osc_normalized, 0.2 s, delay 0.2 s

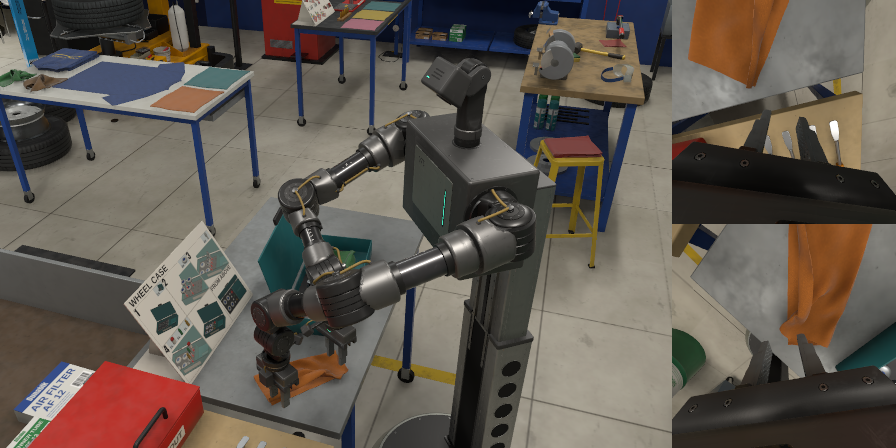R 391 31 934, 0 0 -100, 44 -90 0, 36. L 570 127 934, 0 -1 -100, -44 90 -1, 36. Base. Camera 739 1234 2168, -24 -81 -54, -96 29 -2

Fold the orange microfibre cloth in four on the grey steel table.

[0.002, 0.001, 0.000, 0.000, 0.000, 0.000, 0.34, -0.001, 0.002, -0.001, 0.000, 0.000, 0.000, 0.34, 0.000, 0.000, -0.001]
